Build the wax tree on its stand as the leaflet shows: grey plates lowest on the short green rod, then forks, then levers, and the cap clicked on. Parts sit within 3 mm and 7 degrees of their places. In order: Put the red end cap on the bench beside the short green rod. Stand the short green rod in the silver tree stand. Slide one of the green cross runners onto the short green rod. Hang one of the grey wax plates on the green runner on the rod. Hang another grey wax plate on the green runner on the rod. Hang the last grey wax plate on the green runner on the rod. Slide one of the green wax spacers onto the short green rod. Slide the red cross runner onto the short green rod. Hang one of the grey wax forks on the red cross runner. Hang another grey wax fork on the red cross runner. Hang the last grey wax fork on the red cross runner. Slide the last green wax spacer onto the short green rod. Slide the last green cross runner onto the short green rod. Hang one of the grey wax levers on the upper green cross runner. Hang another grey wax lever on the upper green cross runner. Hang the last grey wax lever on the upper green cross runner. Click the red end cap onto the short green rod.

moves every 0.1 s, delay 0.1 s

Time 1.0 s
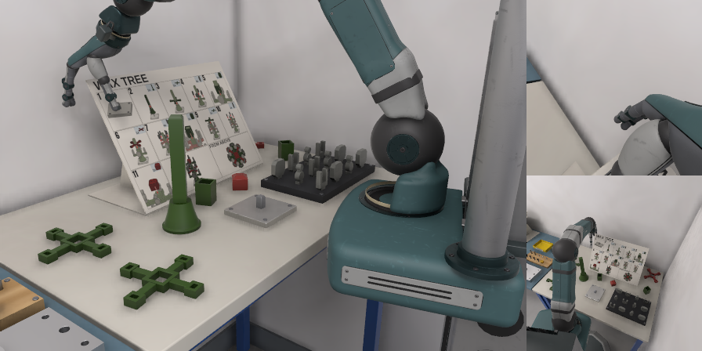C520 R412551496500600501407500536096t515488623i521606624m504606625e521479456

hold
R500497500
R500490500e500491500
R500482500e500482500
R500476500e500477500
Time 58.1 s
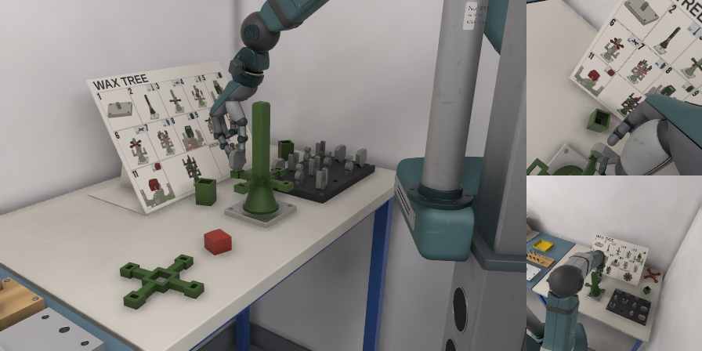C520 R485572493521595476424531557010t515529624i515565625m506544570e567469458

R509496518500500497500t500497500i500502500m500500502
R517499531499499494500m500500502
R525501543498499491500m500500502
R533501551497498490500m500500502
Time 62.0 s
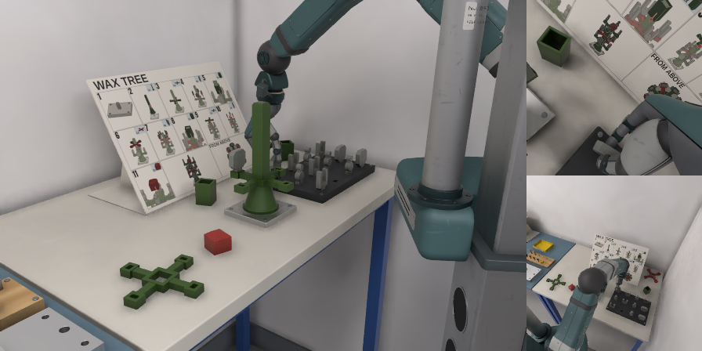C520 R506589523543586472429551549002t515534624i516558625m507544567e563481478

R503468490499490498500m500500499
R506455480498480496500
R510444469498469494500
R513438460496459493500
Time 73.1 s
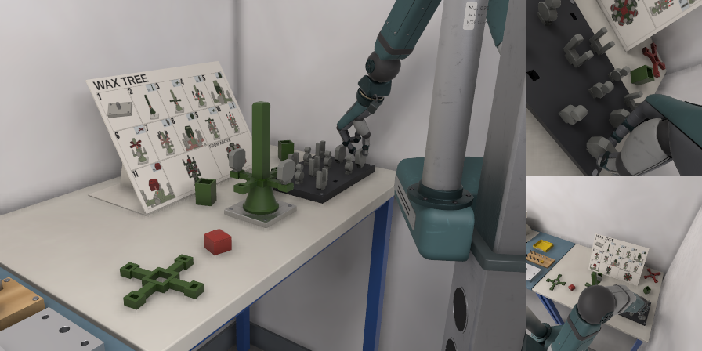C520 R562591548536593509422524558001t515535625i516559626m506544572e591467477

R501493500
R500486500m500500497
R498479500
R490467503499497499500m500500497
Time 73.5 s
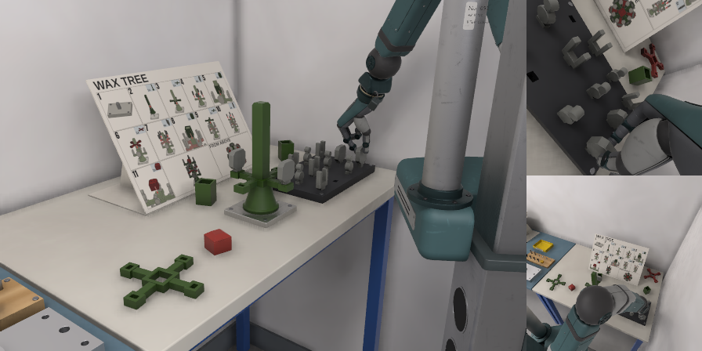C520 R562588548536593509422524558001t515535625i516559626m506544569e592466476

R478457507499494498500
R458448511499488497500
R441445512499483496500
R428453508499480495500
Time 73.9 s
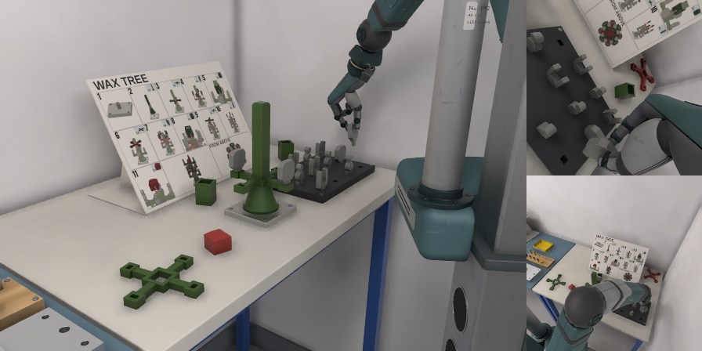C520 R553572551537592511418527550001t515536625i516559626m506544566e592463470

R423467502499478495500
R421482493500477495500
R422493484500477495500t502507498
R427499473500477496500
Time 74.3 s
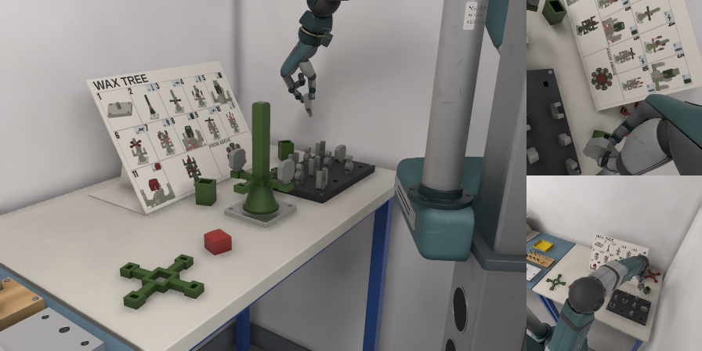C520 R523556552538590522408534522001t515536625i516559626m506544566e581468472

R432501463500477496500
R439501453500477496500
R447501446500477496500
R456502438501477496500
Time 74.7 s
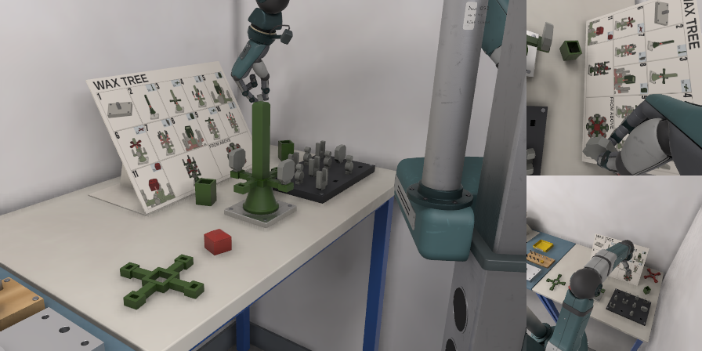C520 R495556539535587534409540492001t516536625i516559626m506544566e568474472

R466501431501477496500
R477501426501477496500
R487500423501477496500
R497501420501477496500
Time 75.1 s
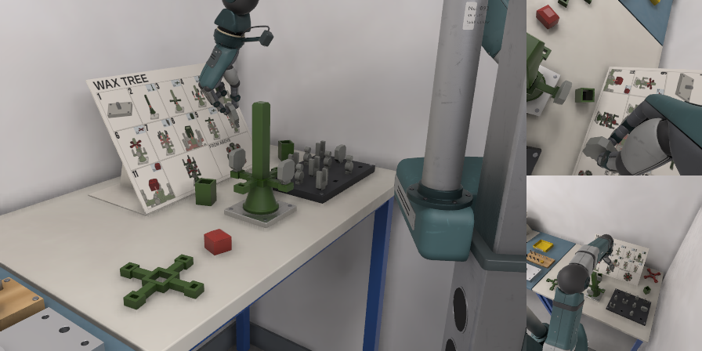C520 R480556509526584547421547460001t516536625i516559626m506544566e564471459

R505502420501477496500
R513507425501478496500
R517513434501481496500
R515523452500486497500
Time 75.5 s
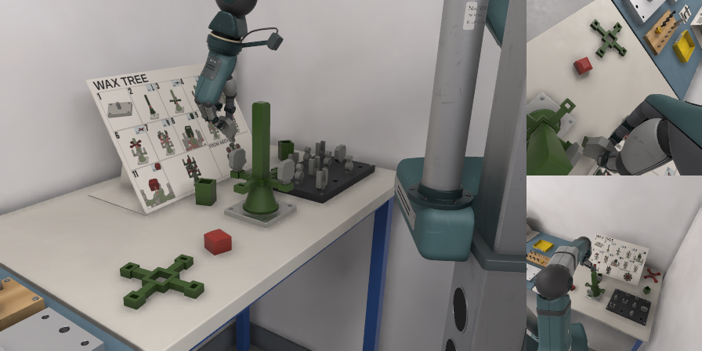C520 R482558478513582555441551438001t516536625i516559626m506544566e570465447

R510530470500491498500
R505528485
R502519493
R501511497500500500500
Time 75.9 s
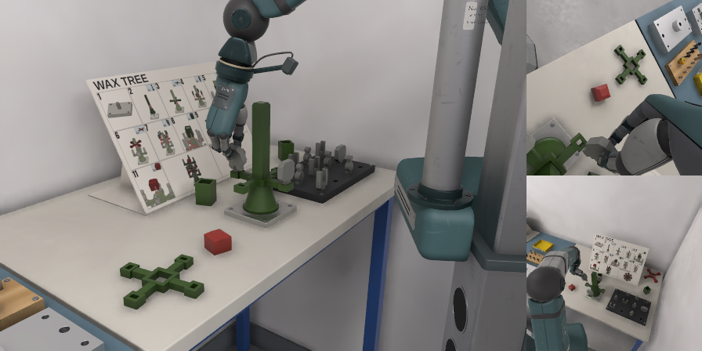C520 R486568468509582557449553432001t516536625i516559626m506544566e568465445

R500506499
R500503499
hold
hold
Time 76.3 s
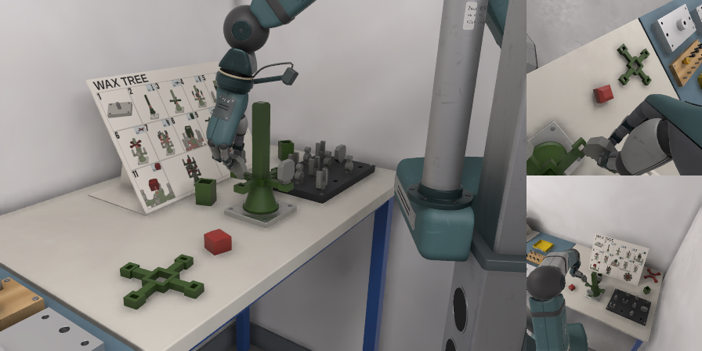C520 R486570467509582557449553432001t516536625i516559626m506544566e568466445

hold
R501501502
R502503503
R502504502
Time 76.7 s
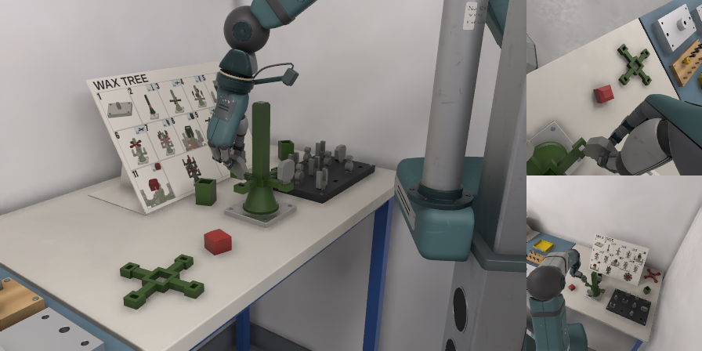C520 R486571468509582557449553432001t516536625i516559626m506544566e568466445

R501504501
R501505500
R500507500
R499507498
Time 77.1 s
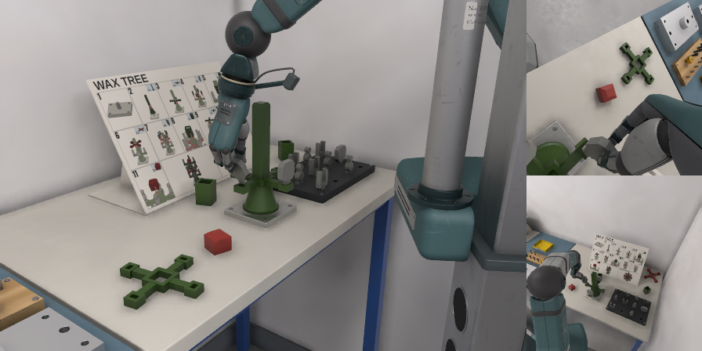C520 R487573468509582557449553432001t516536625i516559626m506544566e567466445

R498505497
R501503500
R504502505500501500500
R506501507
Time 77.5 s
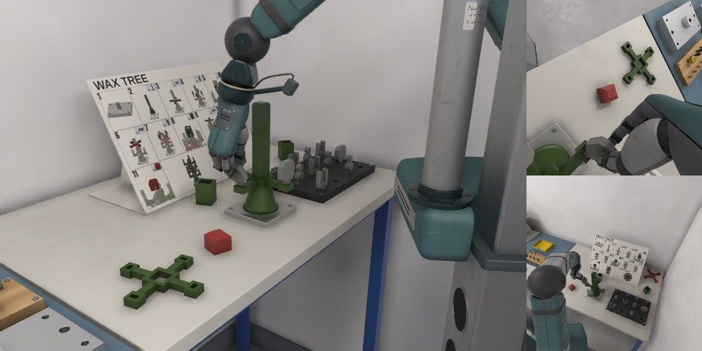C520 R487575468509582557449553432001t516536625i516559626m506544566e566467446

R506501507500502500500
R506502508500502500500
R506502508500502500500
R504501506
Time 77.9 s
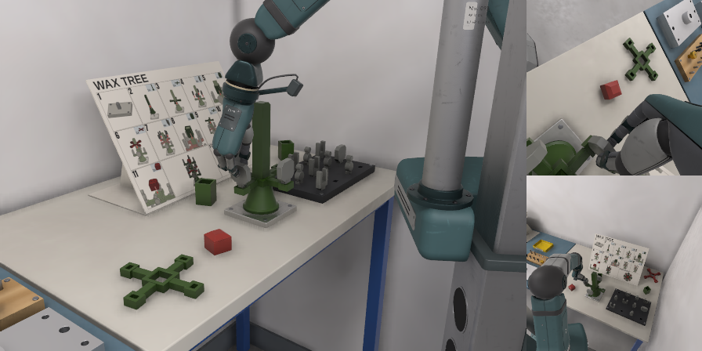C520 R489576470510582557447553433002t517535625i516559626m506544566e567466446

hold
R502500503
hold
R500500500
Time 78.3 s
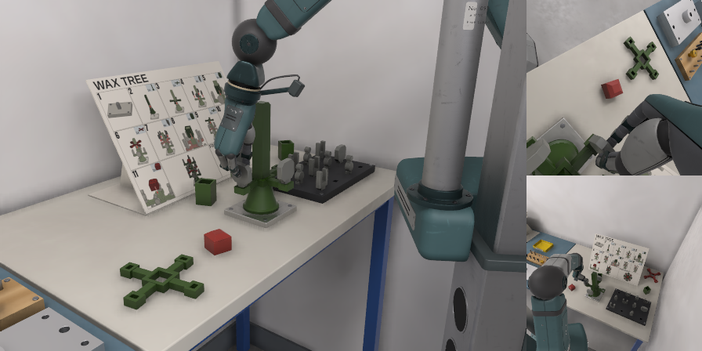C520 R489576471510582557447553434002t517534625i516559626m506544566e567466447

hold
hold
hold
hold
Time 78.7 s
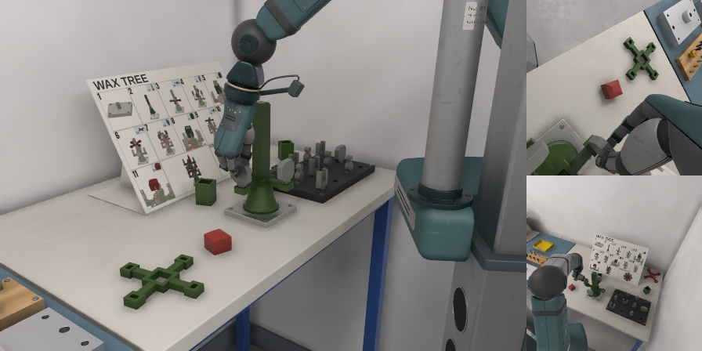C520 R489576470510582556447553434002t517534625i516559626m506544566e567466446

R500500500
hold
hold
hold
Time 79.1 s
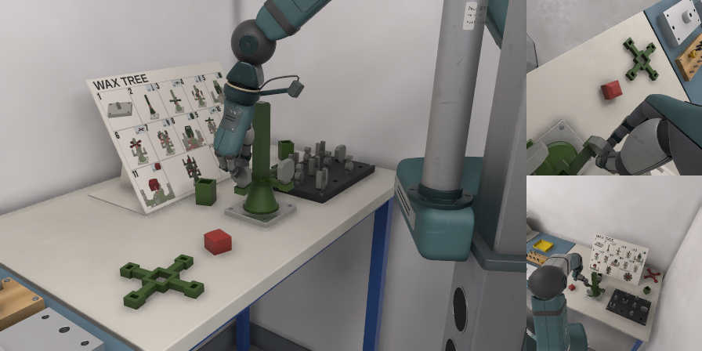C520 R489576470510582556447553434002t517534625i516559626m506544566e567466446

Rt500506498i501494498
Rt500502499i500498499
Rt500499500i500501500
Rt500497500i500504500
Rt500495500i499505500
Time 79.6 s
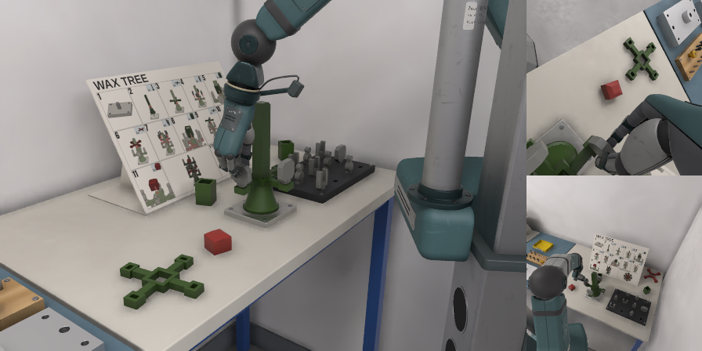C520 R489576470510582556447553434004t517533625i516560626m506544566e567466446

Rt499492499i499509499m500499503
Rt499494499i499506499m500498504
Rt499498500i500503500m500498504
R501499501t499501500m500499503
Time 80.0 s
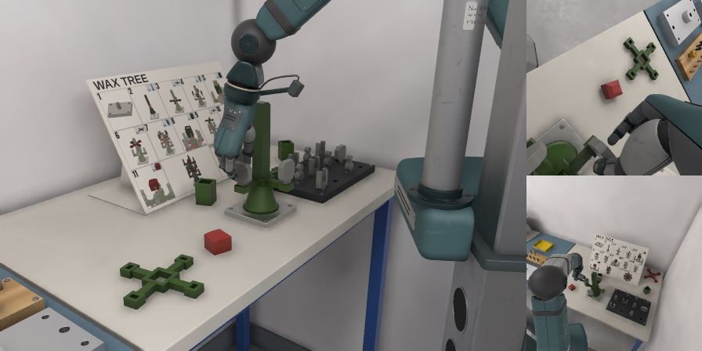C520 R489576470511582556447553434015t516525624i515568625m507542569e567466446

R501497503i500499500m500500502
R502494504
R501488503m500501502
R500482502
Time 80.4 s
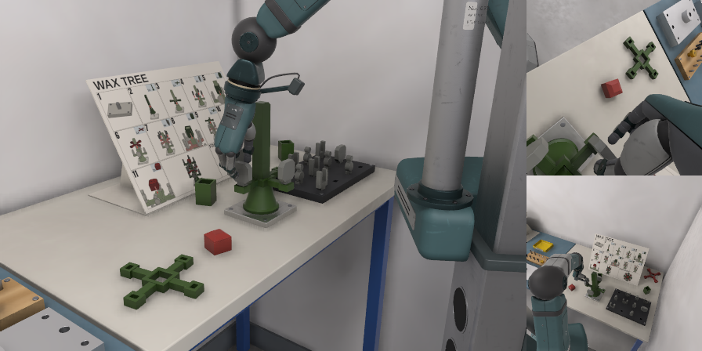C520 R490574472511582557447553434013t515527625i515567625m507542572e569466446

R497479506500502500500
R494481514500505501500t500501500m500501502
R486488531499511502500t500505499i500496499m500501500
R480496549499516502500t500501500i500499500m500501501
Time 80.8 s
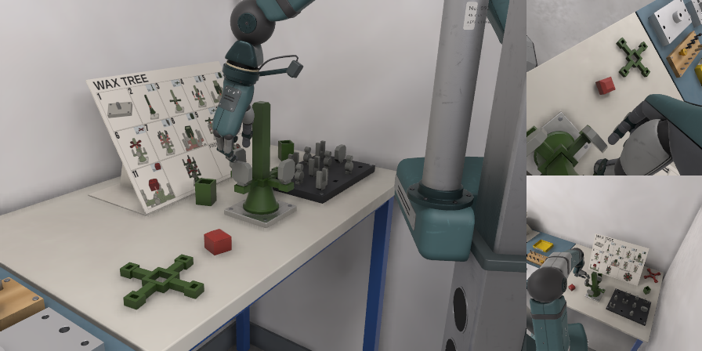C520 R488566475512582556443552436013t515527625i515567625m507543574e569466448

R478500565499520503500t500504499i500497499m500500499
R480500575499522504500t500504499i500496499m500500497
R489499579499523505500t500501500i500499500m499500500
R498500580499524506500t500503500i500498500m500500499
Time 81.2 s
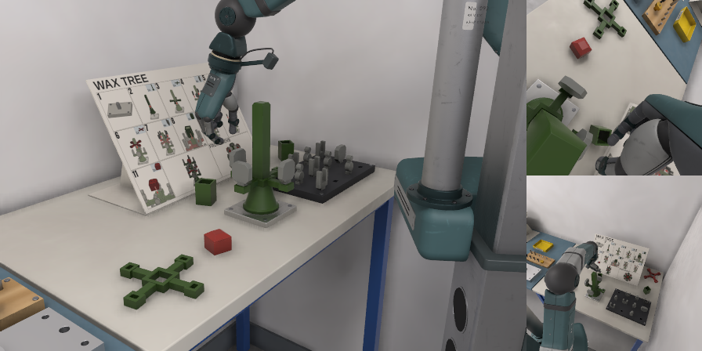C520 R479566502525584548425548455006t515532624i515563624m507543572e560474461

R509500578500524506500t500497501i500502501m500500502
R519500574500523506500m500500502
R530500568500523505500
R540499563500523505500
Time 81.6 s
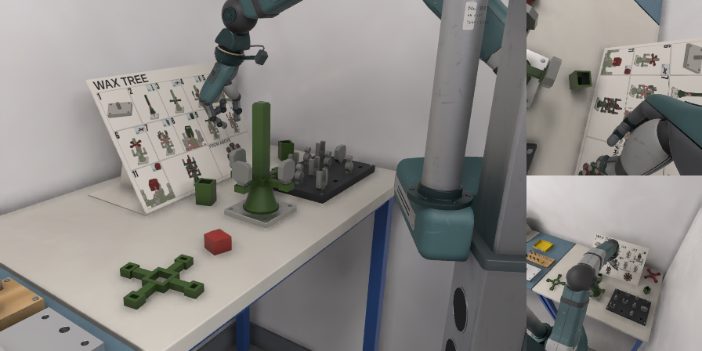C520 R482566528532586539412542479008t515530624i515564625m507543573e559479471

R550499555500523506500t500499500
R558499546500523506500
R565500536500523506500
R570500527500523506500
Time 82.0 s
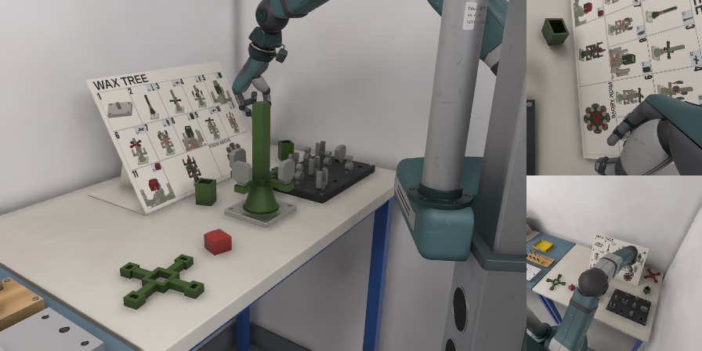C520 R504566553537590525407535513010t515529624i515565625m506543574e571476479

R575501517500523506500
R576503509500522505500
R571513502501520505500
R563525498501518504500
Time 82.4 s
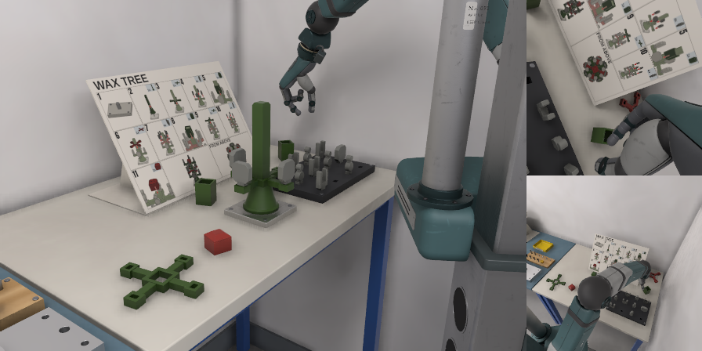C520 R530567558536592514413528540010t515529624i515565625m506543574e582470477

R545536497500513503500
R528542498500507501500
R513539499500503500500
R505530500
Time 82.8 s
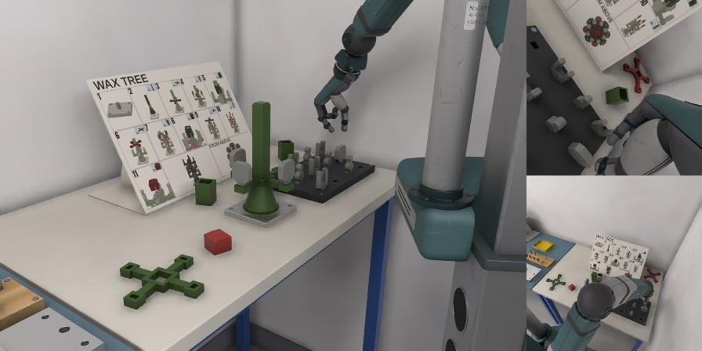C520 R548580557534594508421523556010t515529624i515565625m506543574e588468478

R502520500
R501514500
R500509500
R500505500
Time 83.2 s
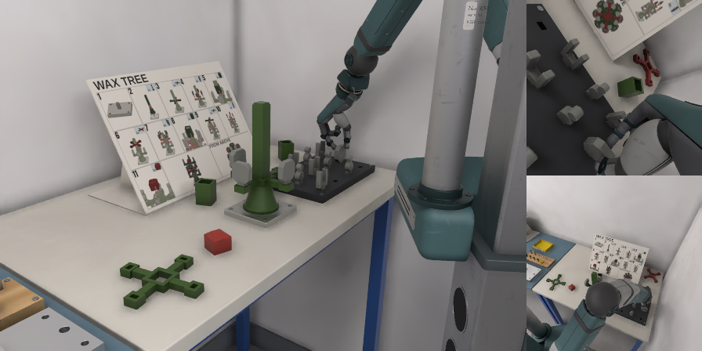C520 R550590557534594508421524557010t515529624i515565625m506543574e586472483

R500502500
hold
hold
Rt500505500i500496500
hold
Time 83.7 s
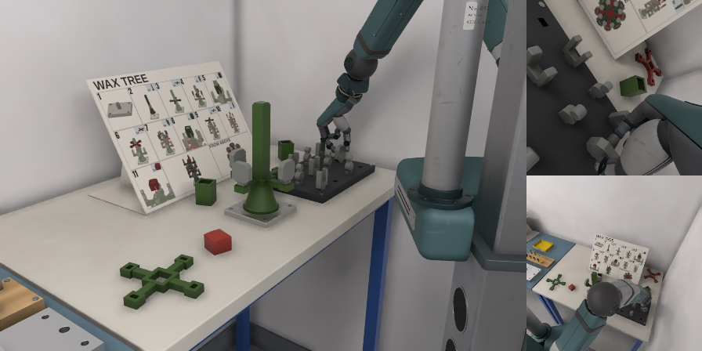C520 R550591557534594508421524557010t515529624i515565625m506543574e585472483

Rt500505500i500495500
Rt500505500i501495500
Rt500504500i501495500
Rt500501500i500499500
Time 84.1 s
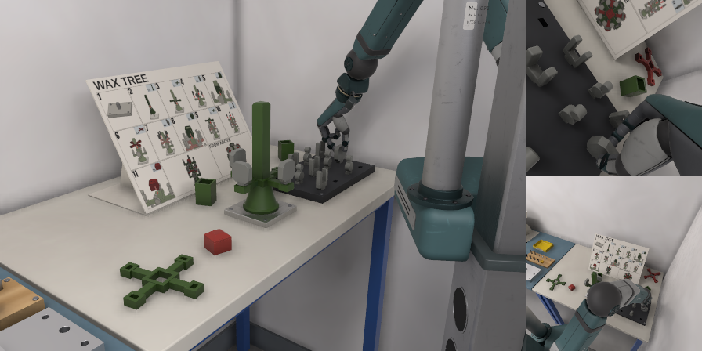C520 R550591557534594508421524557002t515534625i516560626m506543574e585472483

Rt500504498i500495498m500500498
Rt500505498m500500497
Rt500507498i501493498m500500497
R500498500i501494499m500500497
R500494500m500500497
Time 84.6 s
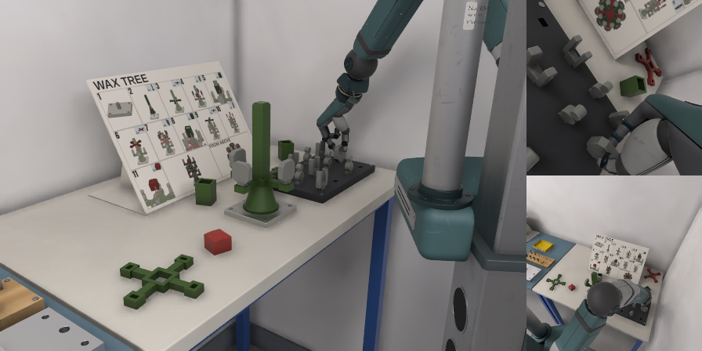C520 R550591557534594508421524557001t515535624i516558625m506543572e585472483

R500487499m500500497
R499479499500501500500m500500497
R495469496497504501500
R490462492494508503500
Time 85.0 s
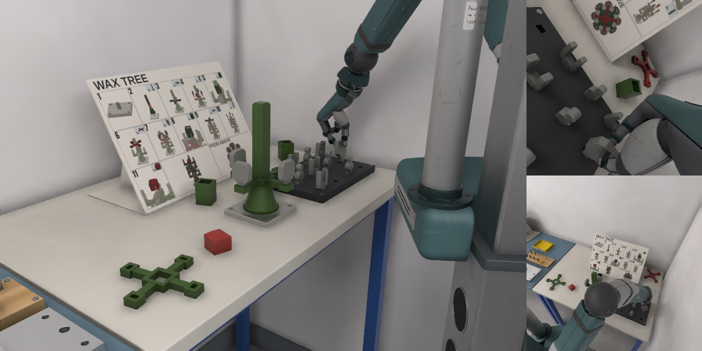C520 R549585557533594507422523558001t515535624i516558626m506544568e587469479

R481461485489516505500
R473465477484524505500
R467477471481529505500
R465489466481533503500
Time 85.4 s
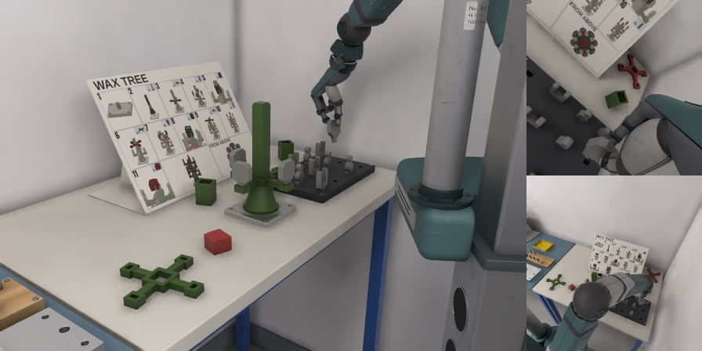C520 R541570548526595483437530571001t515535624i516559626m506544567e586466473

R466497463481535501500
R468500461482535499500
R470501460484535496500
R473501458486535494500
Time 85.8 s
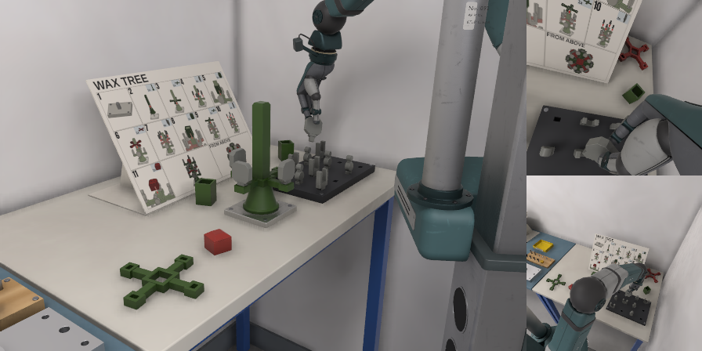C520 R527568532508586450476550583001t515535624i516559626m506544567e580468472

R476501457488535491500t502506499i501494498m500500499
R478501457490534489500
R482500460492531488500
R486500465494526488500
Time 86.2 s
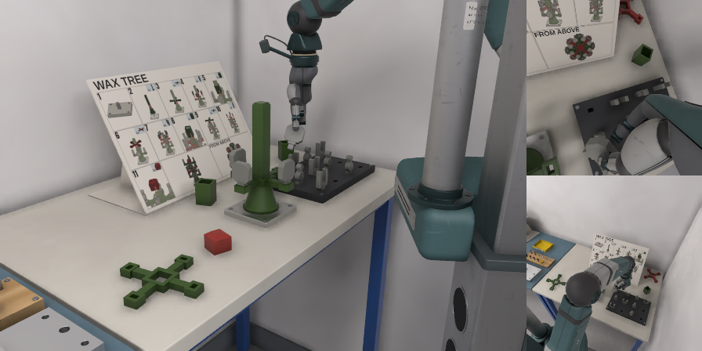C520 R517568515492578438518563576001t515535625i516558626m506544567e576468470

R491501476497518491500
R495502486499511494500
R499505494
R500507499500501499500
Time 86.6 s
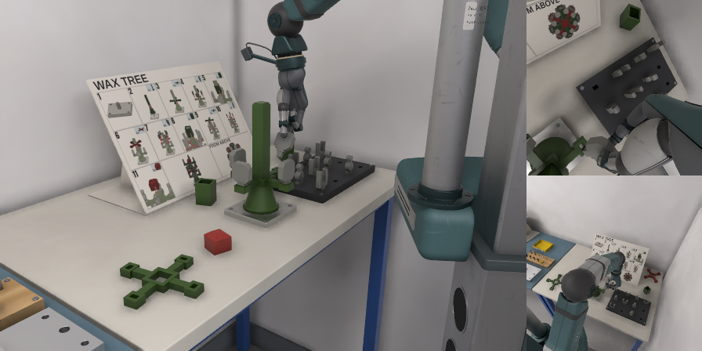C520 R512569503484576437547562563001t516536625i516559626m506544566e572469467

R501506501
R501504501500500500500
R501502500
hold
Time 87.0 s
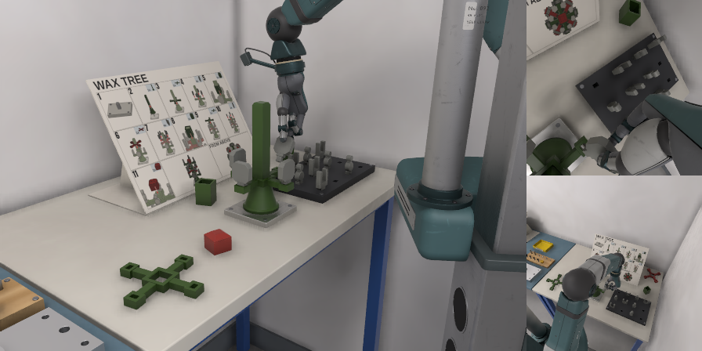C520 R512571503484576437547562563001t516536625i516559626m506544566e571470468

hold
R499503500500498501500
R498507499500496501500
R499509499
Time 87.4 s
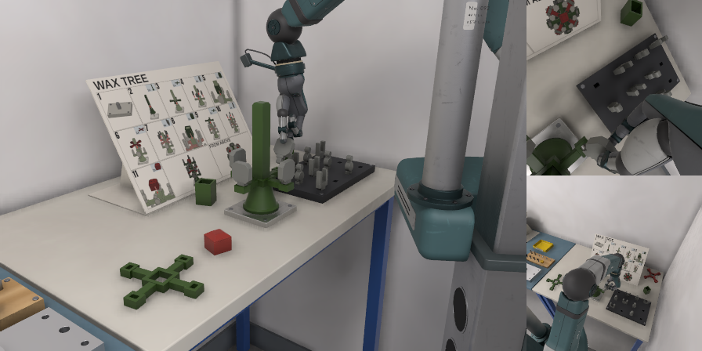C520 R512572503485576437546562564001t516536625i516559626m506544566e571470468

R500509500
R502507502
R502506503500501500500
R501504501
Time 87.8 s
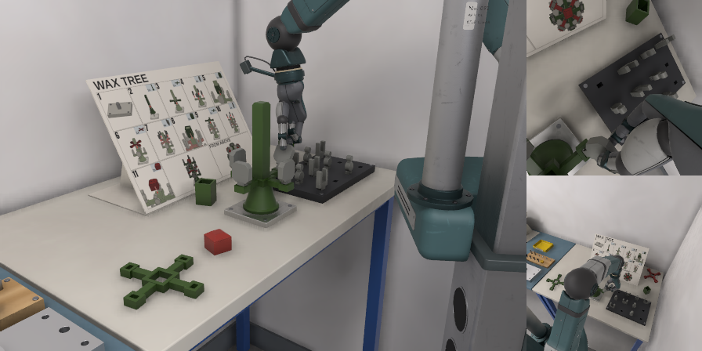C520 R512576504486576436544563564001t516536625i516559626m506544566e570471469

R499503499500500500500
R497502496500499500500
R496501495500498500500
R496499494
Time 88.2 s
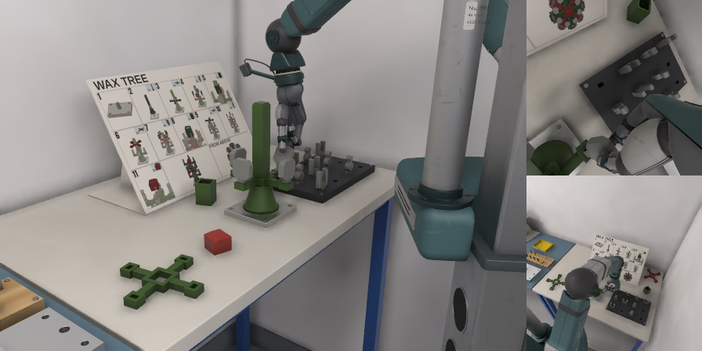C520 R512577503486576436544562564001t516535625i516558626m506544566e569472469

R496498494500498500500
R495498494500498500500
R495500493500498500500
R495501493500498500500
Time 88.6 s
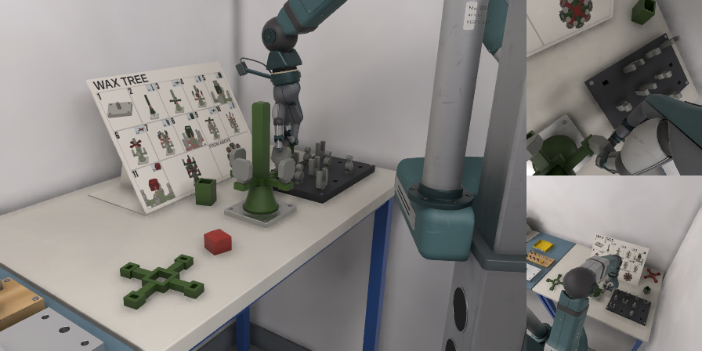C520 R510576501487576436543563565002t517534625i516559626m506544566e569471468

R495502494500498500500
R497502496
Rt498507498
hold
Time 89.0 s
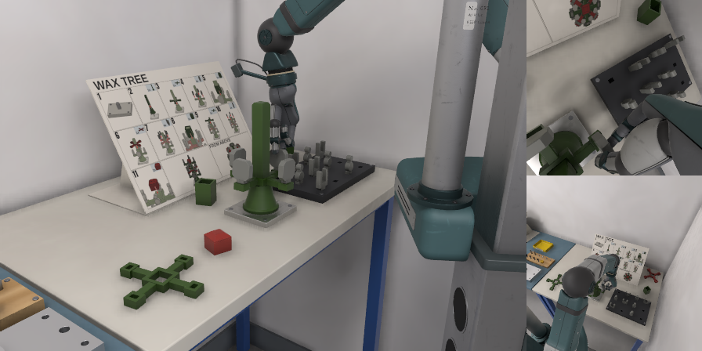C520 R508576499488576436541562566004t517533625i515561626m506544566e568472467

hold
hold
R500500500
hold
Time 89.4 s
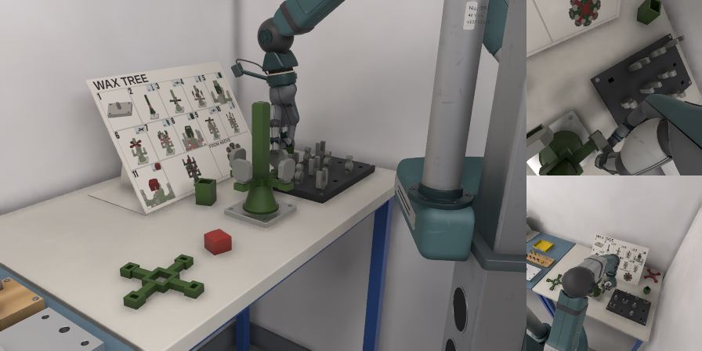C520 R508576499488576436541562566004t517533625i515561626m506544566e568472467

hold
hold
Rt497507498
Rt499503499i501496499
Rt500499500i500501500
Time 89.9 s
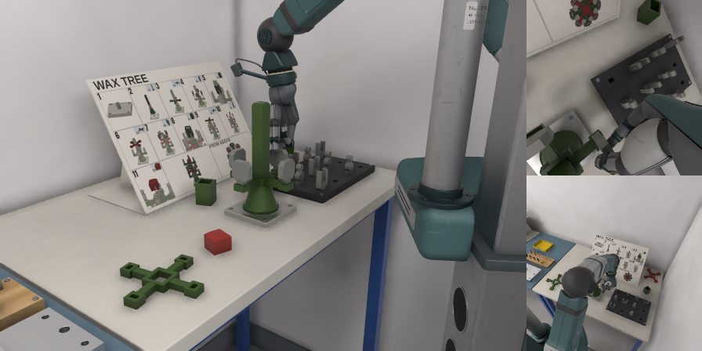C520 R508576499489576436541562566005t517533626i515561626m506544566e568472467

Rt501498500i500503500
Rt500496500i499504500
Rt499491499i499509499m500500502
Ri500508499m500499504
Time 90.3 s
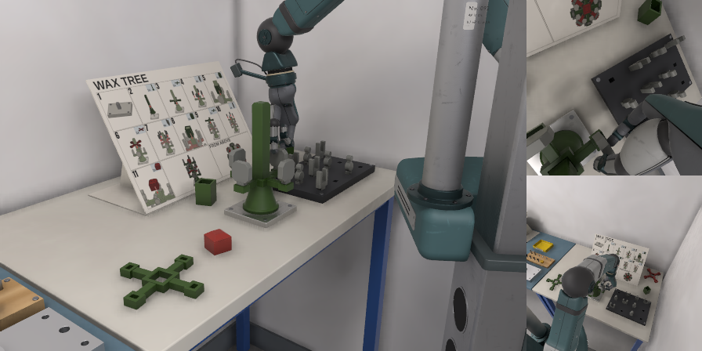C520 R508576498489576436541562566010t517529626i515565626m507544566e567472467

Rt498496499i500503499m500498504
Rt499500499m500499504
R500498500t499502500i500498500
R501495500
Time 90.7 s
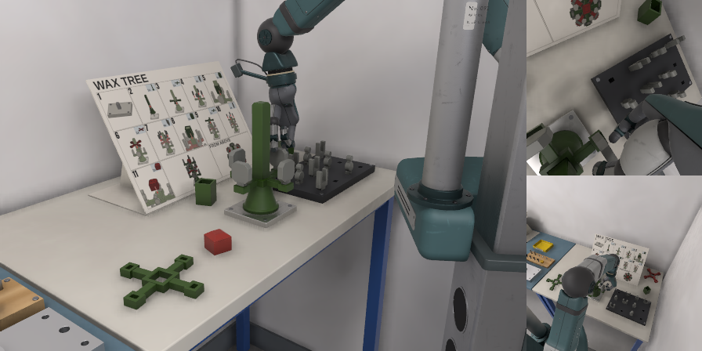C520 R508576499489576436541562566017t515524624i515570625m507542572e568472467

R501489500m500501502
R501482500i500499500
R496480502
R490483506m500501501
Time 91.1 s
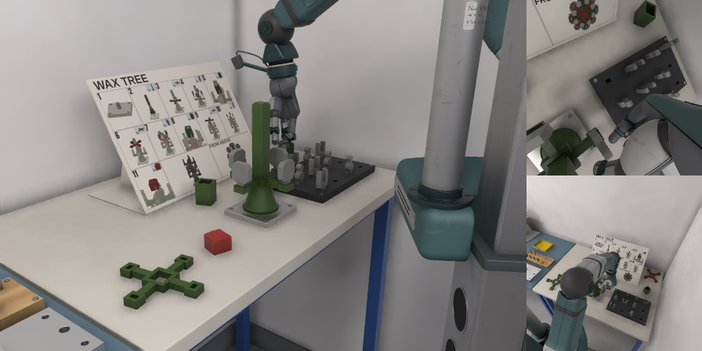C520 R508571499489576436541562566016t515525625i515569625m507543573e569470466

R478498514500499500500
R467515521
R467523521
R476521516
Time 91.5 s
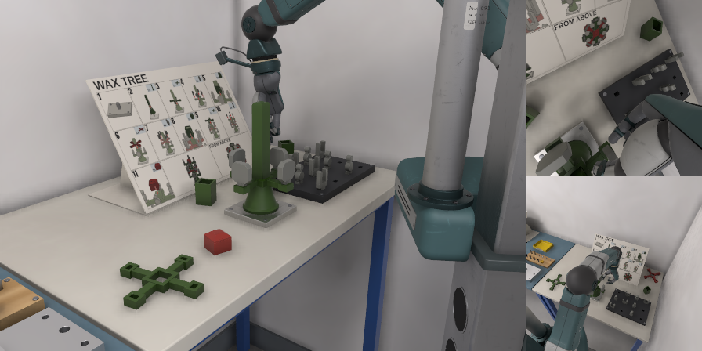C520 R497573506490576435541562567016t515525625i515569625m507544574e560479472

R487512509
hold
hold
R501500500
